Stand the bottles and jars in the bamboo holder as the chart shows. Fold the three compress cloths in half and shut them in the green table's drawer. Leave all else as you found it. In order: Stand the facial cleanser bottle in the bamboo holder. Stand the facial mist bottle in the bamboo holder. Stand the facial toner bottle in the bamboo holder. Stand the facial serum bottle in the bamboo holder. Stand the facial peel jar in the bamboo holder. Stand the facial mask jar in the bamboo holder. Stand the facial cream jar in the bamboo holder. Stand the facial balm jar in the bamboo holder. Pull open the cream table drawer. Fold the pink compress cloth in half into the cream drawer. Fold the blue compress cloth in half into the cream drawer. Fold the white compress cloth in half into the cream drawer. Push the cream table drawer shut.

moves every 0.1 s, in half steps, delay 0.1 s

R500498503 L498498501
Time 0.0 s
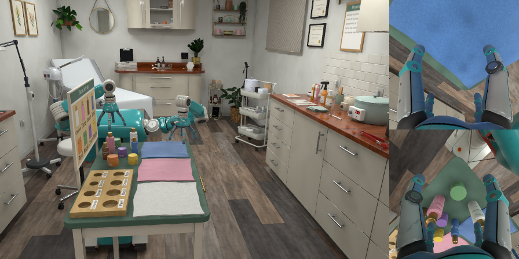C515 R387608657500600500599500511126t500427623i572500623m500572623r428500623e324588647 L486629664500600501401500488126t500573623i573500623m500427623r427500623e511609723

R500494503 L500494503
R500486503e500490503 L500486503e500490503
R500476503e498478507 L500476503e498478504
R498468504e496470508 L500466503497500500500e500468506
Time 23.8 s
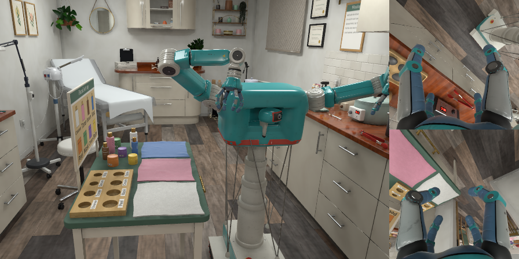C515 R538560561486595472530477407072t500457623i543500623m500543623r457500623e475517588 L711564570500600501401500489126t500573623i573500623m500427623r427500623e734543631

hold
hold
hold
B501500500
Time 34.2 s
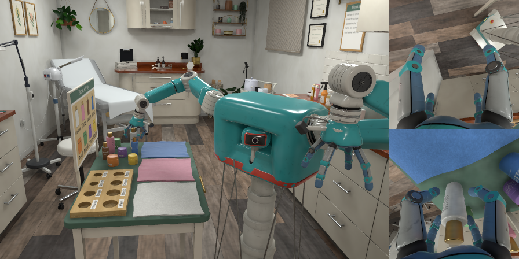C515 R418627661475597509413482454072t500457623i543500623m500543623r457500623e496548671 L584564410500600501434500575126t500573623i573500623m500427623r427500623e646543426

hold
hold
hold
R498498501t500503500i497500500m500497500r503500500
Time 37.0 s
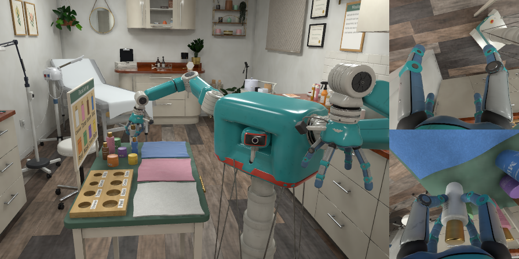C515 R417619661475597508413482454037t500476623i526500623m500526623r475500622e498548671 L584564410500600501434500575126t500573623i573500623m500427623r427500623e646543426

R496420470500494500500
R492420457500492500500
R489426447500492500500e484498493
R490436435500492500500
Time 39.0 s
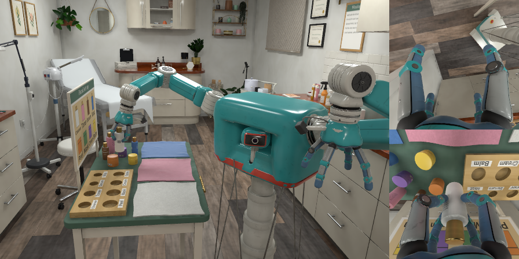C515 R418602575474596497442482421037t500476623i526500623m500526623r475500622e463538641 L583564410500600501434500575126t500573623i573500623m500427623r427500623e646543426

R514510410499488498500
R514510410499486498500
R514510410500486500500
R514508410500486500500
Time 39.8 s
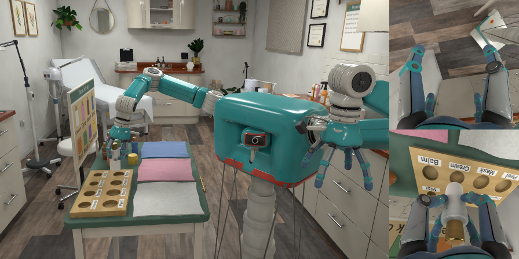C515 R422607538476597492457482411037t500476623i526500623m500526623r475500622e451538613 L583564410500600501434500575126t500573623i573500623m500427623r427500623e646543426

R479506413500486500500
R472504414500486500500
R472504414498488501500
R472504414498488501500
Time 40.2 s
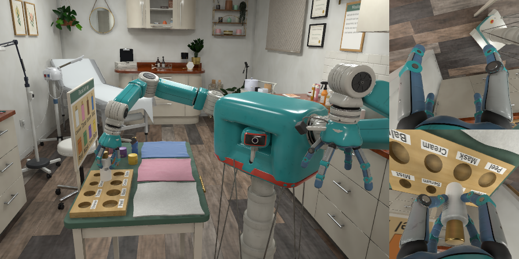C515 R416609519477597490466483408037t500476623i526500623m500526623r475500622e449542595 L583564410500600501434500575126t500573623i573500623m500427623r427500623e646543426

R472504414498486501500e511526407
R470508418500486500500e518530404
R470512424498488501500e524536410
R475522445498490501500
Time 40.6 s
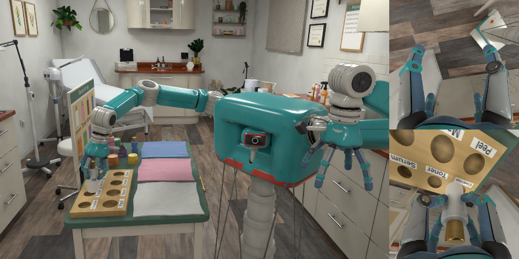C515 R410611501478597488475482405037t500476623i526500623m500526623r475500622e451548575 L583564410500600501434500575126t500573623i573500623m500427623r427500623e646543426

R481526469498494501500
R487526487
R492520496498498501500
R496510501
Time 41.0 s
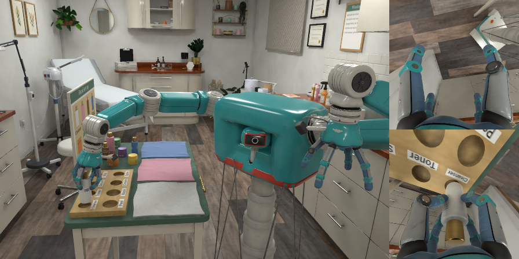C515 R406617494479597486479482404037t500476623i526500623m500526623r475500622e455556563 L583564410500600501434500575126t500573623i573500623m500427623r427500623e646543426

L501498502
hold
hold
hold
hold
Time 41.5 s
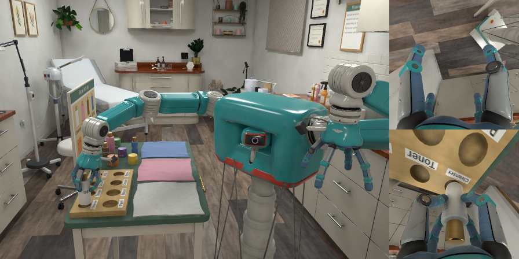C515 R406618494478597486480482404037t500476623i526500623m500526623r475500622e455557563 L583564410500600501434500575126t500573623i573500623m500427623r427500623e646543426

hold
R501494502
hold
hold
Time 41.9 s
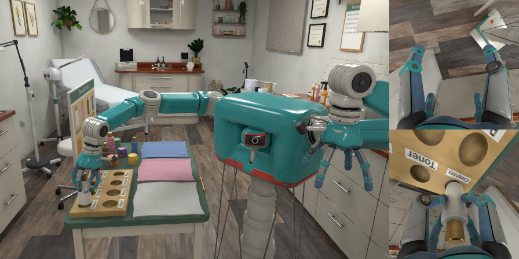C515 R406618494478597486480482404037t500476623i526500623m500526623r475500622e455557563 L583564410500600501434500575126t500573623i573500623m500427623r427500623e646543426

hold
R500500503502500499500i484500493m501484494
R497504503503500497500m501484494
R496506501505500496500m501484494
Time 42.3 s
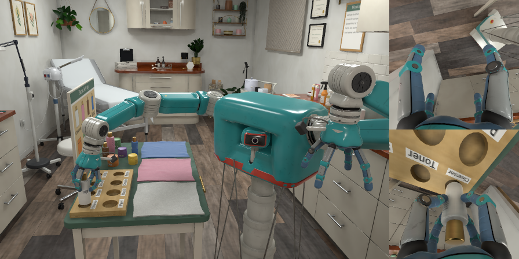C515 R405618495479597486480482404037t500476623i526500623m500526623r475500622e455557563 L583564410500600501434500575126t500573623i573500623m500427623r427500623e646543426

R494506500m501484494
R497502503502500499500m501484494
R500498503m501484494
Rm501484494
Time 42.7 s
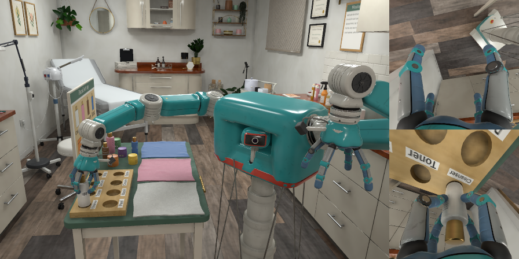C515 R404620495481597489480485403037t500476623i525500623m500526623r475500622e457560559 L583564410500600501434500575126t500573623i573500623m500427623r427500623e646543426

Rm501484494
Rm501484494
Rm501484494
Rm501484494
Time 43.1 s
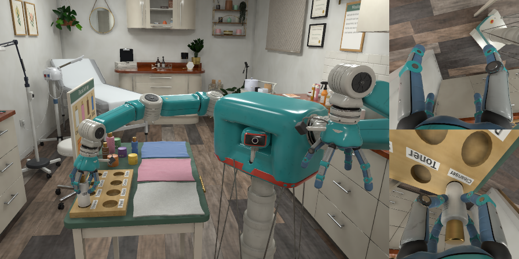C515 R404620495481597489480485403037t500476623i525500623m500526623r475500622e457560559 L583564410500600501434500575126t500573623i573500623m500427623r427500623e646543426

Rm501484494
Rm502484494
R500498500m502484494
R500498500499500498500m502484494
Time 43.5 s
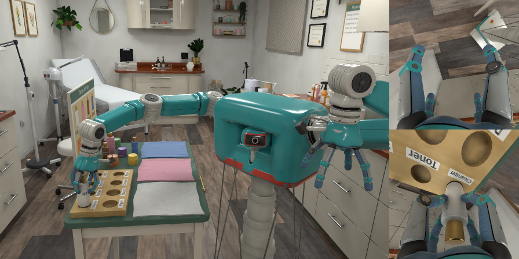C515 R404620495481597489480485403037t500476623i525500623m500526623r475500622e457560559 L583564410500600501434500575126t500573623i573500623m500427623r427500623e646543426

R503502500m502484494
R503504500m502484494
R501506502m502484494
R501506502m502484494
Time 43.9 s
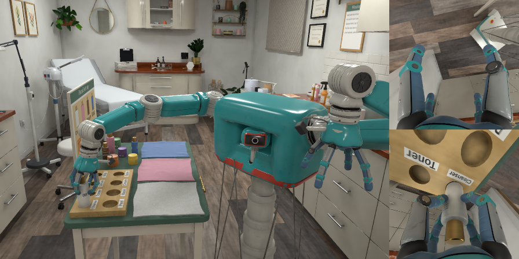C515 R404622495481598488479484403037t500476623i525500623m500526623r475500622e457561559 L583564410500600501434500575126t500573623i573500623m500427623r427500623e646543426

R501506502m502484494
R501506502m502484494
R501506502m502484493
R501506502m502484493
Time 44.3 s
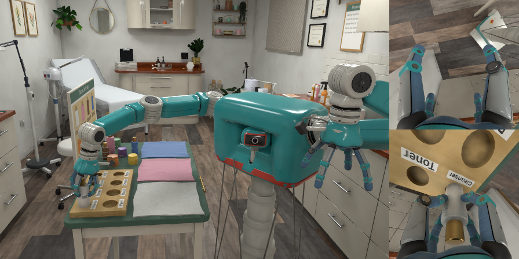C515 R404624495481598488480484403037t500476623i525500623m500526623r475500622e457562558 L583564410500600501434500575126t500573623i573500623m500427623r427500623e646543426

R501504502m502484494
R501504502m502484494
Rm502484494
R501496502m502484494
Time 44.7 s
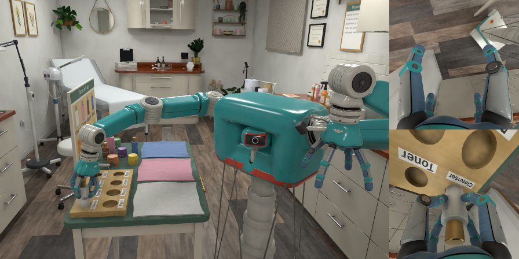C515 R404625495481597488480484403037t500476623i525500623m500526622r475500622e457563558 L584564410500600501434500575126t500573623i573500623m500427623r427500623e646543426

Rm502484494
Rm502484494
Rm502484494
Rm502484494
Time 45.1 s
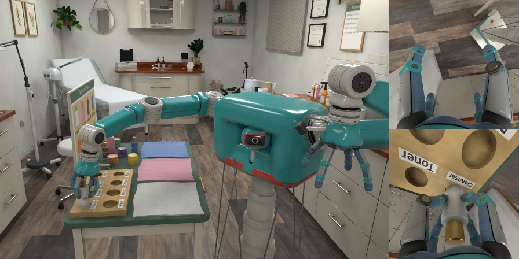C515 R404625495481598488480484403037t500476623i525500623m500526622r475500622e457563558 L583564410500600501434500575126t500573623i573500623m500427623r427500623e646543426

Rm502484494
R501498502t500508497i488500495m501488496r511500496
Rt500503499i496500499m500496499r504500499
Rt500499500i501500500m500501500r499500500
Rt500498500i502500500m500502500r498500500
Rt500497500i503500500m500503500r497500500
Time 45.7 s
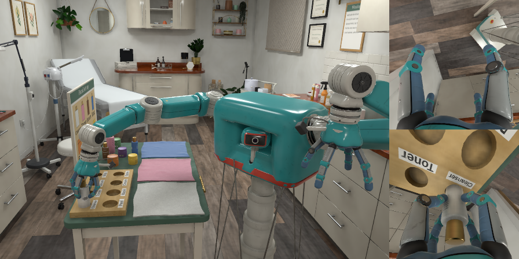C515 R404625495481598488480484403041t500474623i527500623m500528623r473500623e457563558 L583564410500600501434500575126t500573623i573500623m500427623r427500623e646543426

Rt500496500i504500500m500504500r496500500
Rt500487500i512500500m500512500r488500500
Rm500510500
Ri508500500
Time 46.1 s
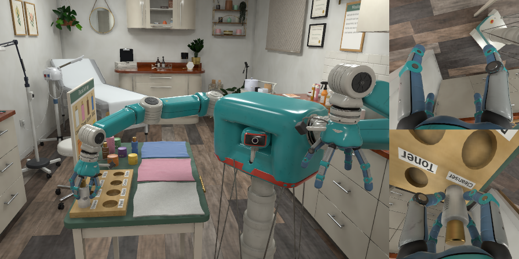C515 R404625495481598488479484403055t500466623i534500623m500534623r467500623e457563558 L583564410500600501434500575126t500573623i573500623m500427623r427500623e646543426

Rr496500500
hold
Ri501500500
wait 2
R501494502
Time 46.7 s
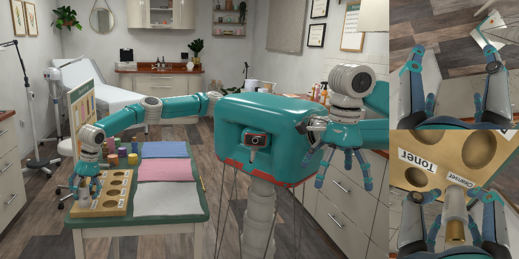C515 R404625495481598488479484403066t500460623i539500623m500539623r461500623e457563558 L583564410500600501434500575126t500573623i573500623m500427623r427500623e646543426

R503486503
R504476505
R509460505
R511446507
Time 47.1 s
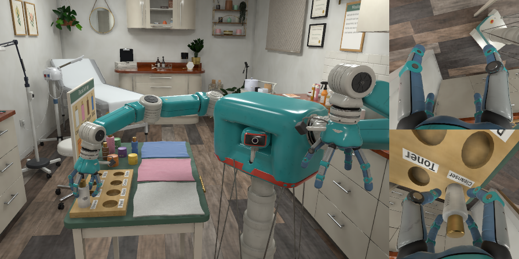C515 R405621495481598488480484403066t500460623i539500623m500539623r461500623e456560561 L583564410500600501434500575126t500573623i573500623m500427623r427500623e646543426

R512436508
R512440508
R511452507
R507470505
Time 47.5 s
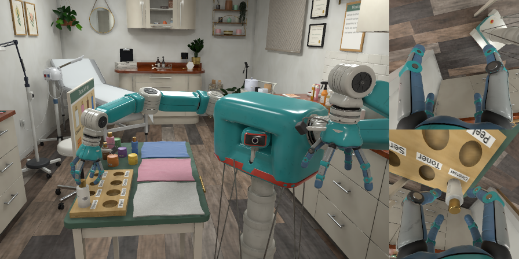C515 R407609496481598488479484403066t500460623i539500623m500539623r461500623e454553565 L583564410500600501434500575126t500573623i573500623m500427623r427500623e646543426

R503484503
R501492502
hold
hold
R506494510501502502500t500503500i497500500m500497500r502500500
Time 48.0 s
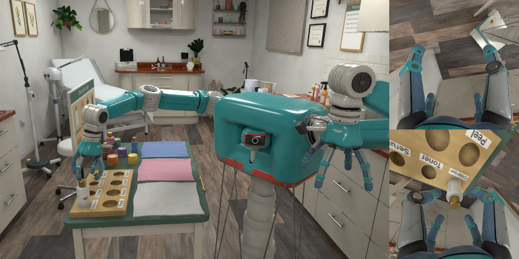C515 R407607497481598488479484403066t500460623i539500623m500539623r461500623e455552565 L583564410500600501434500575126t500573623i573500623m500427623r427500623e646543426

R512490521501504502500t500504500i495500500m500495500r505500500
R521484535500506503500t500503500i497500500m500498500r502500500e484470550
R530480548500506503500t500504499i494500499m500494499r506500499e483464567
R540474563498508504500t500500501i501500500m500501500r499500500e483460585
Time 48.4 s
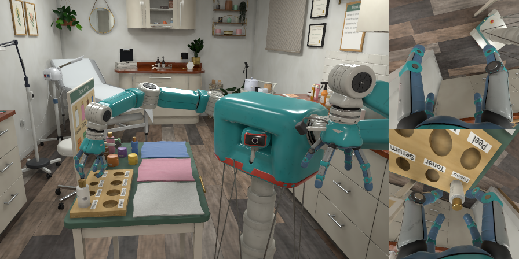C515 R411606502479597489477484404059t500464623i536500623m500536623r464500623e452546575 L583564410500600501434500575126t500573623i573500623m500427623r427500623e646543426

R545472575498512504500t500499500i501500500m500501500e488460591
R547470581498512504500e495458590
R547474584500512503500
R538480586500512503500
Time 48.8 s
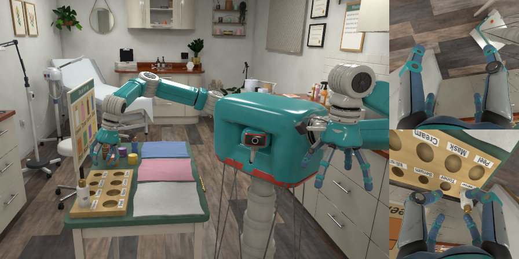C515 R420600517475596490470482406060t500463623i536500623m500536623r463500623e450538595 L583564410500600501434500575126t500573623i573500623m500427623r427500623e646543426

R529488588500512503500
R522494591500512503500
R519498594498512504500
R514502595500512506500
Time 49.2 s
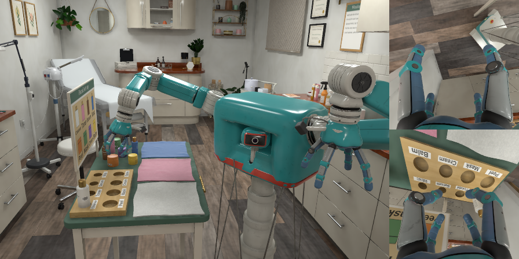C515 R425598536471595491462480410060t500463623i536500623m500537623r463500623e452536614 L583564410500600501434500575126t500573623i573500623m500427623r427500623e646543426

R513504593500510506500
R512506595500510503500
R512504595500512503500
R513504596498512504500
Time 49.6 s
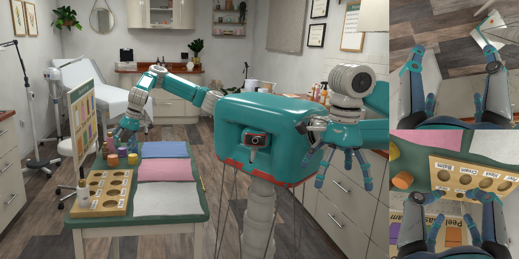C515 R428600557468594493455478413060t500463623i536500623m500537623r463500623e458537633 L583564410500600501434500575126t500573623i573500623m500427623r427500623e646543426

R513504596500512506500
R512504595500512506500
R512504595498512504500
R512504595500512503500
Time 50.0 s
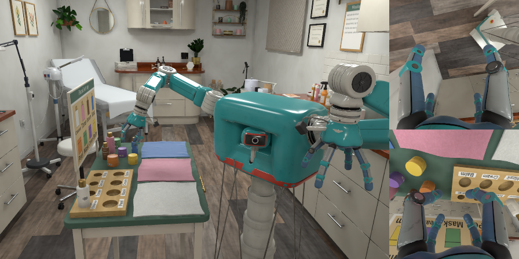C515 R430601575464593495449476417060t500463623i536500623m500537623r463500623e467539646 L583564410500600501434500575126t500573623i573500623m500427623r427500623e646543426

R512504595501512504500
R512504595500512506500e578518565
R512504595498512504500e583524561
R513504593498512504500e586522553
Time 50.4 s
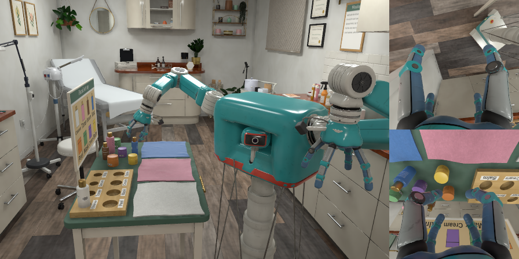C515 R433602595460592498443473422060t500463623i536500623m500537623r463500623e482542662 L583564410500600501434500575126t500573623i573500623m500427623r427500623e646543426

R512504595500512506500e590518545
R510506593500512506500e589518538
R509508592498512504500e583520527
R504516583500512503500
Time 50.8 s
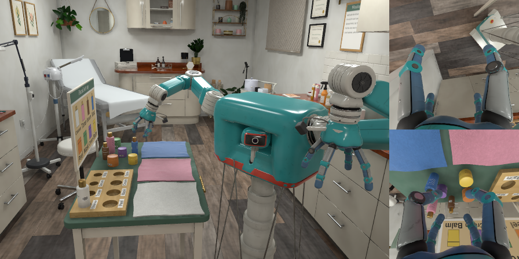C515 R436604617456590500437470429060t500463623i536500623m500537623r463500623e506548674 L584564410500600501434500575126t500573623i573500623m500427623r427500623e646543426

R498524569500510503500
R489532546
R484538524e493480495
R484534508
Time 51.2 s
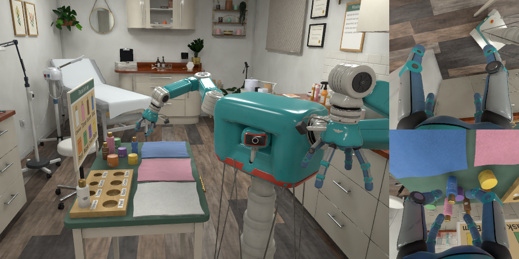C515 R435609630455589502433468432060t500463623i536500623m500537623r463500623e513548675 L584564410500600501434500575126t500573623i573500623m500427623r427500623e646543426

R488524502500502500500
R494510500
hold
hold
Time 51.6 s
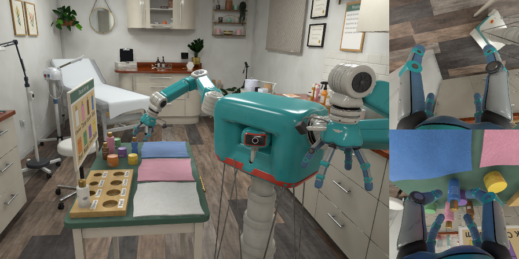C515 R433615631455589503433468433060t500463623i536500623m500537623r463500623e509546674 L583564410500600501434500575126t500573623i573500623m500427623r427500623e646543426

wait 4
R498498501
hold
R500498500
hold
